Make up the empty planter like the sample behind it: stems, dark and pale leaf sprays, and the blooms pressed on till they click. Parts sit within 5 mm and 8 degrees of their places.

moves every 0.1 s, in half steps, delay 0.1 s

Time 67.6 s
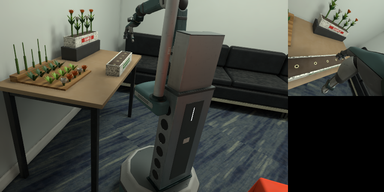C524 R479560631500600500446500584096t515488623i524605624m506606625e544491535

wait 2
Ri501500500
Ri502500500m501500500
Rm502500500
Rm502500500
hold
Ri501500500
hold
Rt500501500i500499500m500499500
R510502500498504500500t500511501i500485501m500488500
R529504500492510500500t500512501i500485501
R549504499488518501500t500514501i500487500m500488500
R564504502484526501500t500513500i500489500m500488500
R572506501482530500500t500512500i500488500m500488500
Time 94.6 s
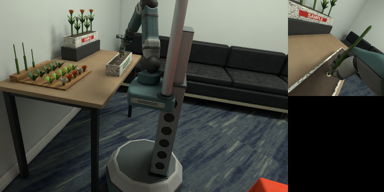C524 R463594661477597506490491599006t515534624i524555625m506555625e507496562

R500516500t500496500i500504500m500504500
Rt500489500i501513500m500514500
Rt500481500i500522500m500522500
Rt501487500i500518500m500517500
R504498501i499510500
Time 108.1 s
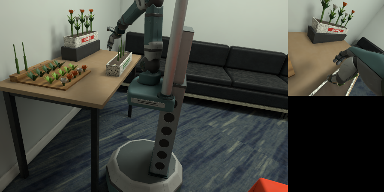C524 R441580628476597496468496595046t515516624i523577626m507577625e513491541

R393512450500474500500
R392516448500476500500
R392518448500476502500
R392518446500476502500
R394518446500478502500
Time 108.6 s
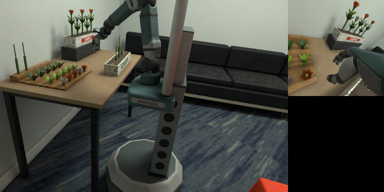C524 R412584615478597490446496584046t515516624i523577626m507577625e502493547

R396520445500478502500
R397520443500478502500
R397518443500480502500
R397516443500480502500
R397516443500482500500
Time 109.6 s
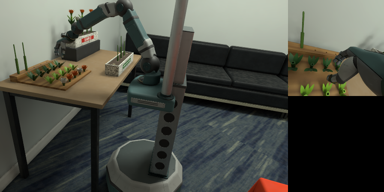C524 R363592588482597484422496562046t515516624i523577626m507577625e473505552

R402518444500486502500
R402518444500486502500
R402520444500488502500
R404522445500488502500
R417524451500490502500
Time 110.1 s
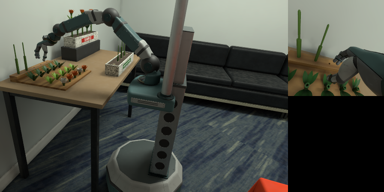C524 R335597572484597482414495550046t515516624i523577626m507577625e453523550

R433524457500492502500
R454520469
R471516480500496502500
R483510487
R490504492
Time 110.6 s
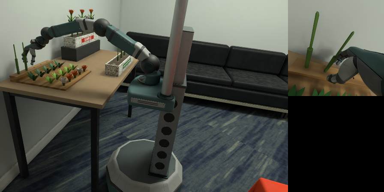C524 R324602564485597481411495546046t515516624i523577626m507577625e444535548

R495502497
hold
hold
R500500500
hold
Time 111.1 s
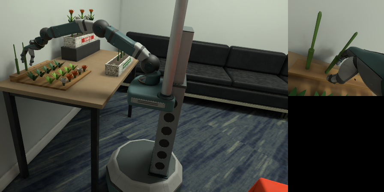C524 R323602564484597481411494546046t515516624i523577626m507577625e444536547

hold
hold
hold
hold
hold
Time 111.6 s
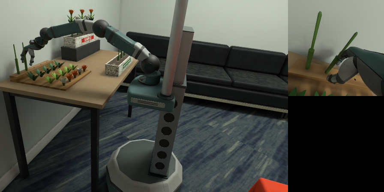C524 R323602564484597481411494546046t515516624i523577626m507577625e444536547

hold
hold
R500502500t500502500i500498500m500499500
R497512497t500506500i500494500m500495500
R494524493
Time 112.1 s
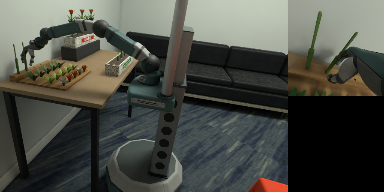C524 R323603564484597481411494546045t515517624i523576626m507577625e444536547

R492526490500498498500t500505500i500494500m500495500
R493522487t500504500i500494500m500495500
R496510491t500504500i500494500m500495500
R499504496t500504500i500494500m500495500
Rt500504500i500494500m500495500
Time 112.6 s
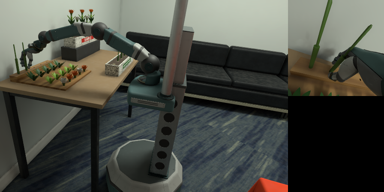C524 R322607561485597481411495545027t515525624i523565626m507568625e442539547

Rt500505500i500494500m500495500
Rt500505500i500494500m500495500
Rt500505500i500494500m500495500
Rt500505500i500493500m500495500
Rt500505500i500493500m500494500
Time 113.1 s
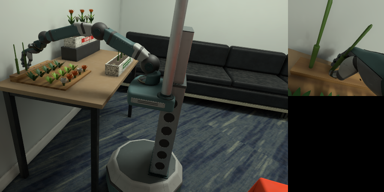C524 R322608561485597481411495545011t515532625i524556626m507560626e442539547

Rt500505500i500494499m500494500
R500496500t500500499i500498499m500494500
R500476500t500504499i499496499m500499499
R502454502t501510497i499494498m499498498
R518436506t501513497m499497498
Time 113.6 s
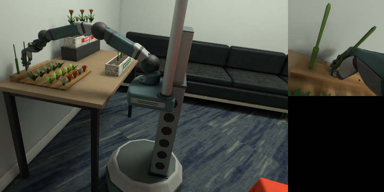C524 R322605561485597481411495545007t515532625i524553626m507556626e442539547

R536430515500502500500m499496498
R563438525500506500500i498495498m500495498
R585454532500508500500
R598468538500510500500
R601476539500510500500t502511496i498494498m500494497
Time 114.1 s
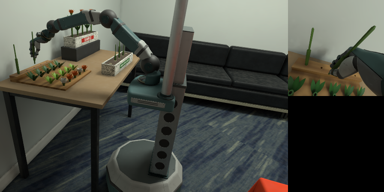C524 R337590567483597481413494549005t515535625i524552626m506556625e453522547

R604484543500510498500t502513496i498493498
R604490543500510498500t502514495m499493496
R606492542500512498500m499493497
R604494543500512498500
R604494543500514498500i498493497
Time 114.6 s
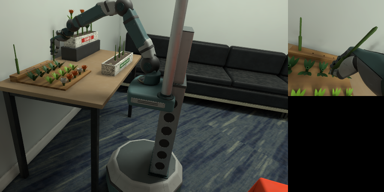C524 R363586578481597483418494558004t515534624i524551626m506556625e474504548

R606496544500514498500
R606496544500514498500
R604496545500516498500
R604496545500516498500
R606496544502518498500
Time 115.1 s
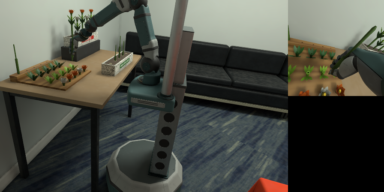C524 R393585590479597486428495569004t515534624i524551626m506556625e496494545

R606498544500518498500
R606498544500520498500
R606498544500522500500
R608500544502522500500
R608500546502524498500
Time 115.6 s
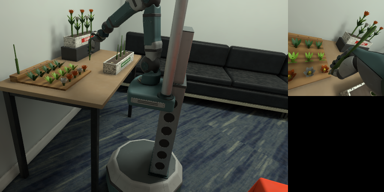C524 R417585599477597489441494580004t515535624i524551626m506556625e509491540

R608502546500524498500
R606504546500526498500
R606506544500526498500
R595508541500524498500
R581508535502522498500
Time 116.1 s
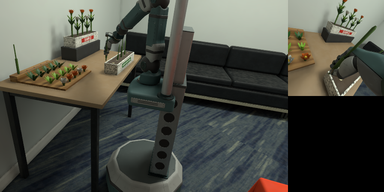C524 R444586609475597495460495592004t515535624i524551626m506556625e520490531

R559508528502516498500
R541508520500510498500
R523504513500506500500
R514502509500504500500
hold
